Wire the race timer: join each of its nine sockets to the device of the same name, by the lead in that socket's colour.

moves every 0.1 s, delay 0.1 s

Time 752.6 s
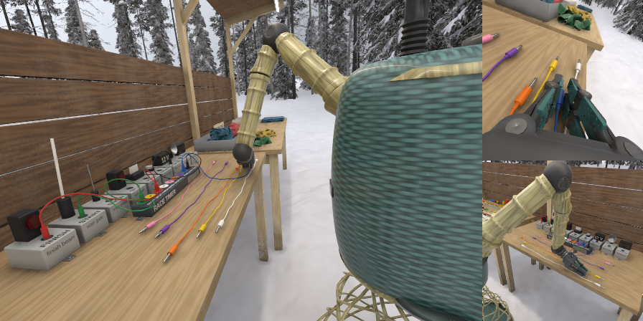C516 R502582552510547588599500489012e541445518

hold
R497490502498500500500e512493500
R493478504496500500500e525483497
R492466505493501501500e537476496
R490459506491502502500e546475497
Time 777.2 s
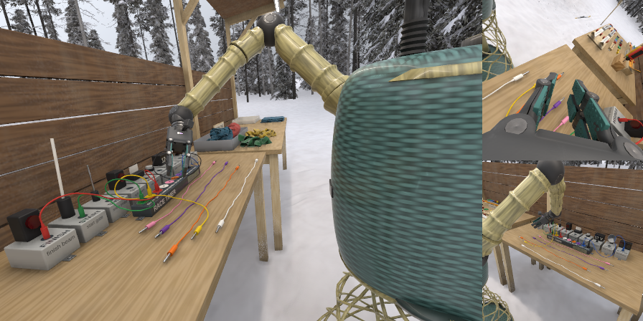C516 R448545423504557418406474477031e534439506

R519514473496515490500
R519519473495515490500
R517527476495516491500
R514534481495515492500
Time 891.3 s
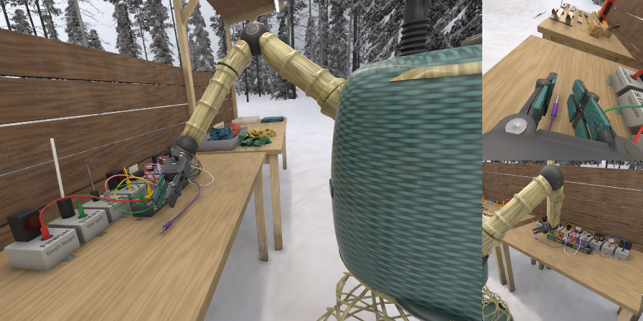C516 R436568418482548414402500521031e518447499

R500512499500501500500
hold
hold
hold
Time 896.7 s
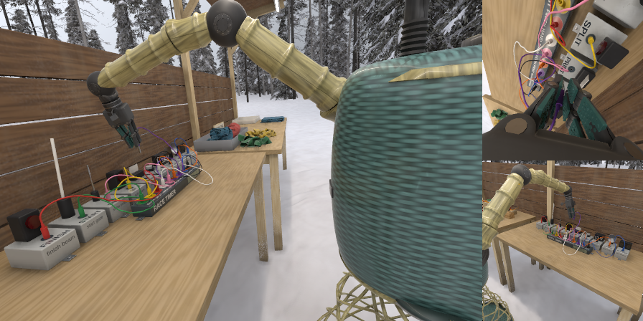C516 R390532489512592536401511504012e495449435

R499542507508498507500e496505493
R499537503
R499531502
R500523501
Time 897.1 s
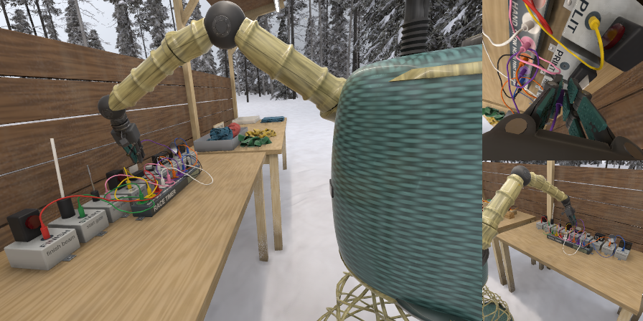C516 R388550493501588547400501502012e493451434

R501511499
hold
hold
R500500500
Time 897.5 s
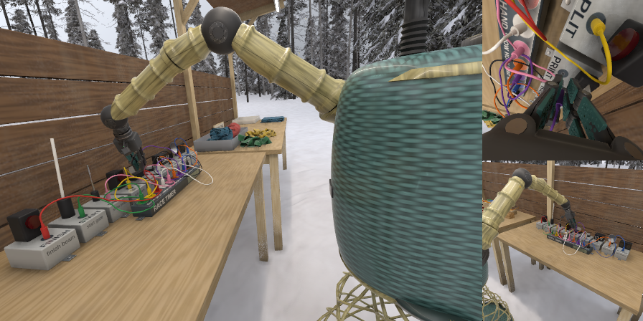C516 R388556493501588547400500502012e491454434

hold
hold
R501504500
R503511501
R503514501
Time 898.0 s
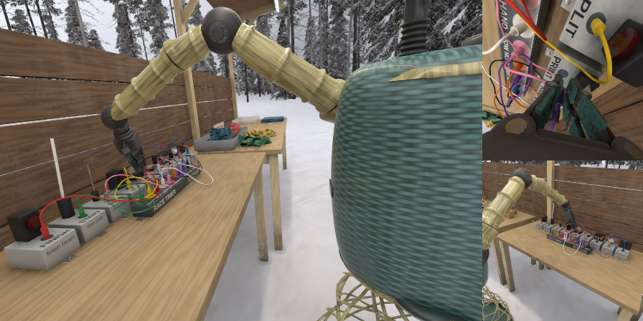C516 R388557493501589546400500502012e491454434

R501511501
R501509500e498503503
R500508499e500501506
R500506500e500501505
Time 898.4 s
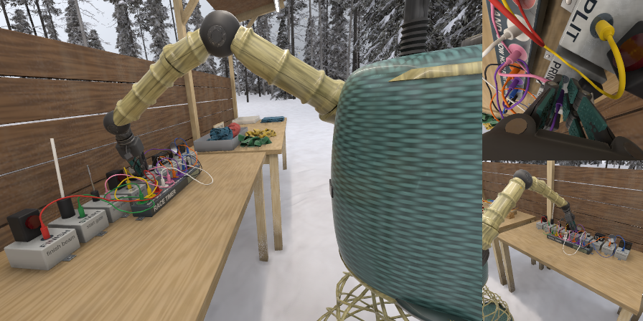C516 R389562494501589547400501502012e490456434

Re500500503
R500500500
hold
hold
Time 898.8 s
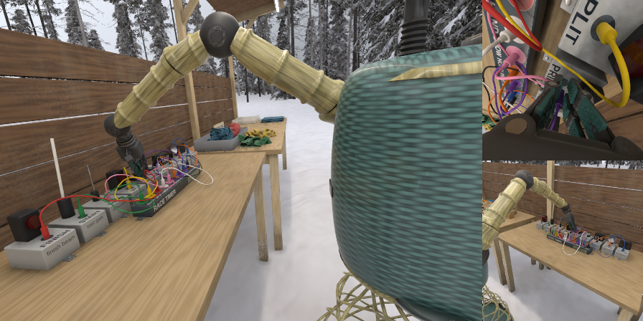C516 R389563494501589546400501502012e490456435

R500503500497500501500
R500507500490500501500
R500509500485500501500
R500512500484500500500
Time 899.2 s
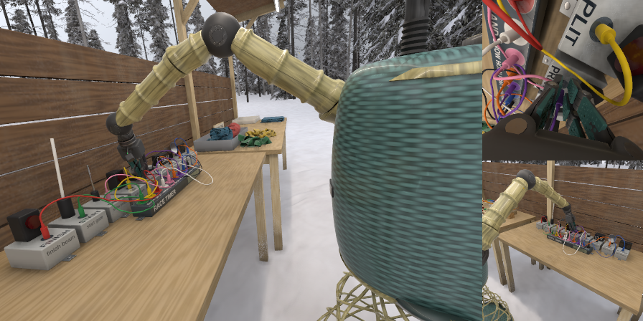C516 R389564494501592539400500502013e490455440

R500513500483500500500
R500515500483500501500
R500518500486500501500
R500520500492499500500
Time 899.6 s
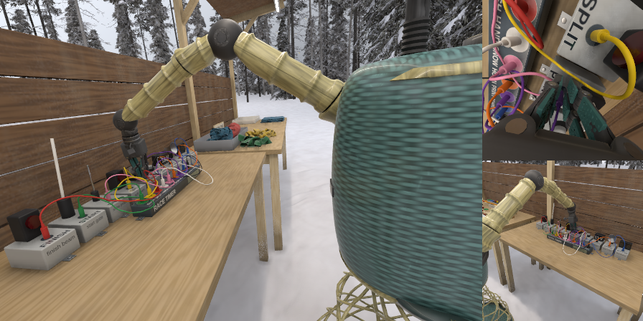C516 R389567494500598519400500503013e492455456

R500517499
hold
hold
hold
hold
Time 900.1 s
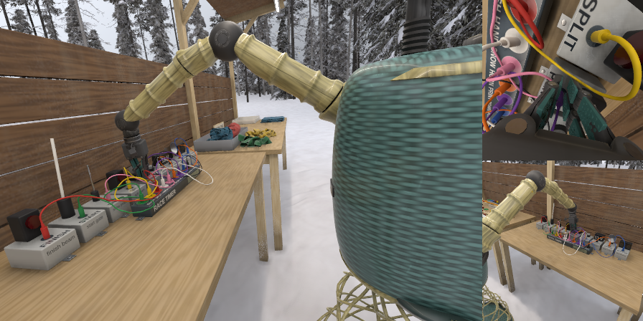C516 R389568494500599517400499502012e492456459

R500507500
R500499500
R500497500
hold
R500497499
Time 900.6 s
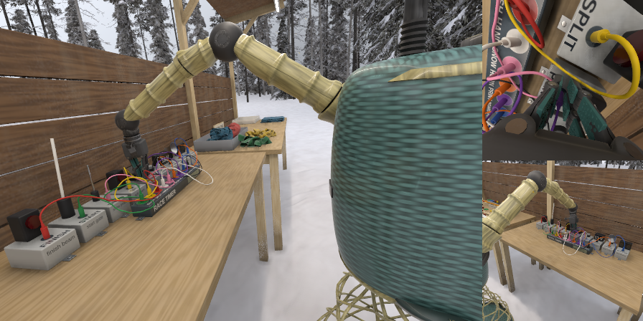C516 R389567494500599514400500502013e493455461

hold
R500497499500500500512
hold
hold
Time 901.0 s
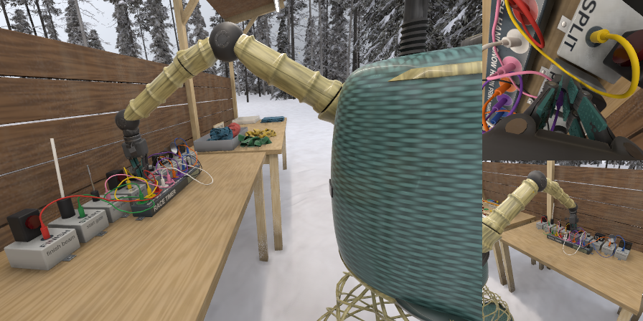C516 R389567494500599514400500502019e493455461

hold
hold
hold
hold
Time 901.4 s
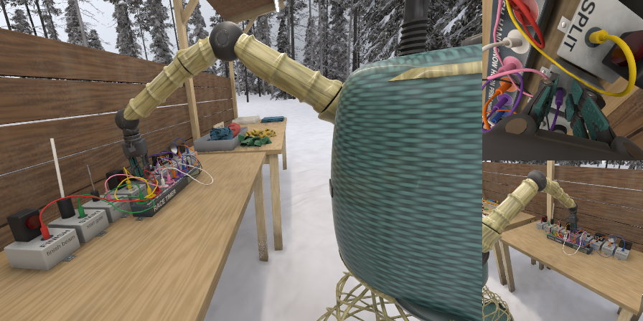C516 R389567494500599514400500502025e493455461

R500489496500500500505e504495501
R500478491
R501468487
R503463484
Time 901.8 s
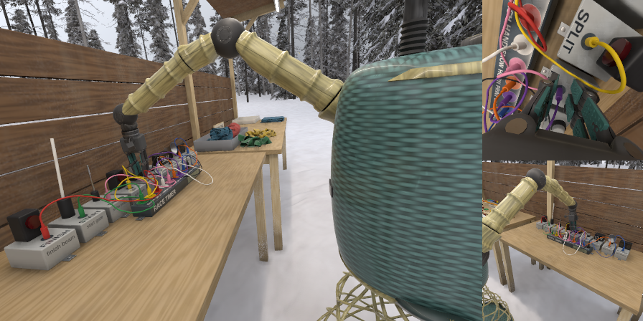C516 R389560492500599514400500502025e495453460

R508458482
R517457482
R527460482e530466489
R536467482500501500540e535464490
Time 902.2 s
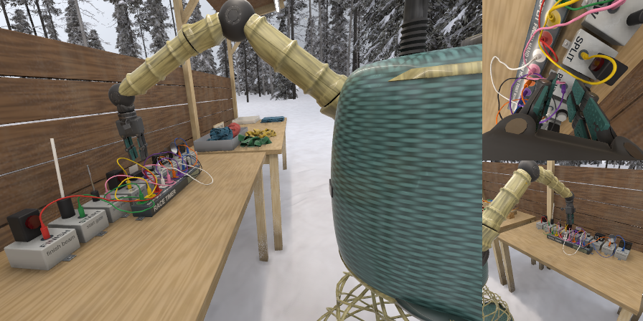C516 R394542484500599514400500501030e502442455

R544475485500501500540
R548482487500500499539
R548487489
R547490490
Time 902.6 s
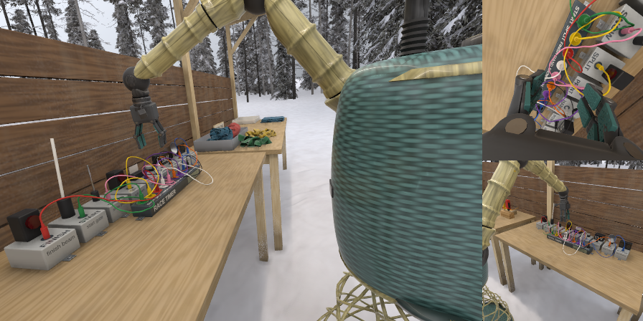C516 R414532478500599514400499502074e519426450

R542491491
R536492492e530482497
R528494494
R521496496
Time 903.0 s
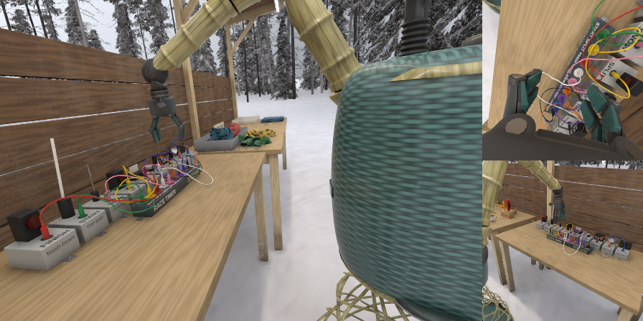C516 R431528474500599514400499502080e535416446

R510498498
R503500499
hold
hold
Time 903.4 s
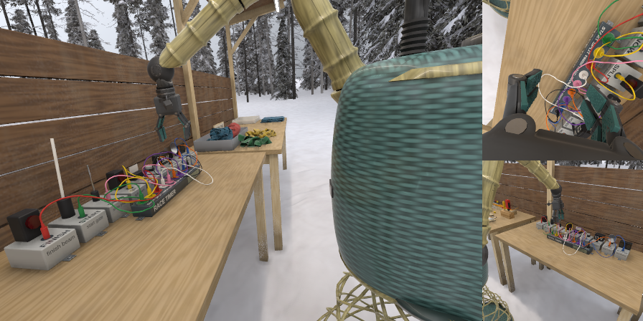C516 R435527474500599514400500502080e539413445

hold
hold
hold
hold
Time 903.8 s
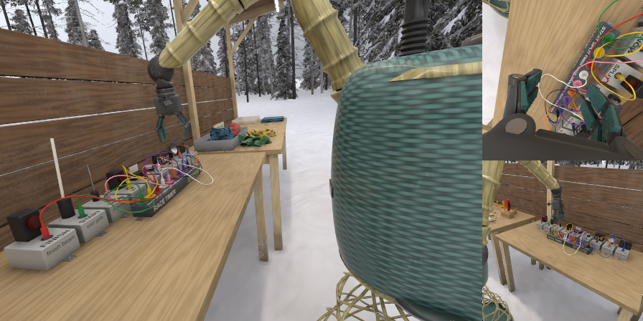C516 R435527474500599514400500502080e539413445

hold
hold
hold
hold
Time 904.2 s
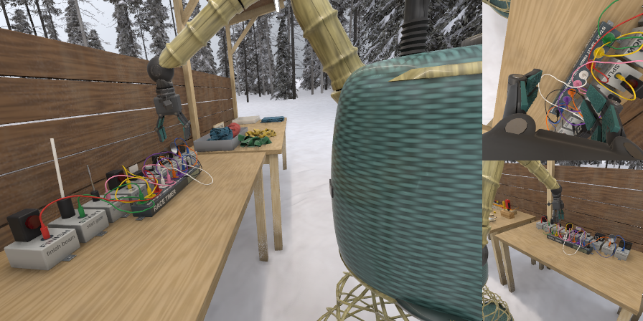C516 R435527474500599514400500502080e539413445

done
